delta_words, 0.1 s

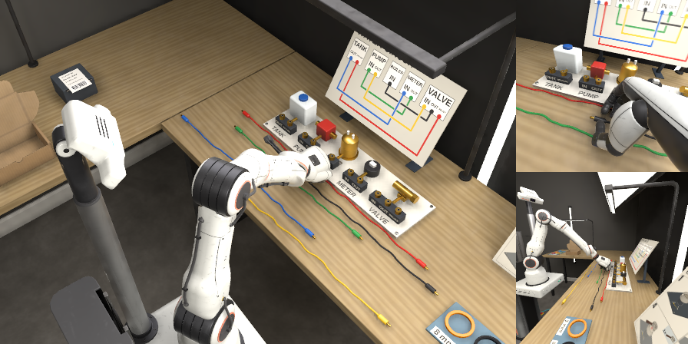R 84 1372 1205, -26 89 36, 82 1 57, 7, tips 24 45 155, 25 86 156, 9 61 105, -14 57 94, -30 55 85. Base. Camera 1373, -2 75 66, 100 3 0

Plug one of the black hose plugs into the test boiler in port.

R left 3 down 5 near 2 tipnear 1 ccw 1 tipleft 2 close 4t500505500i499499501m500500499r500500500l500500500 B500500500
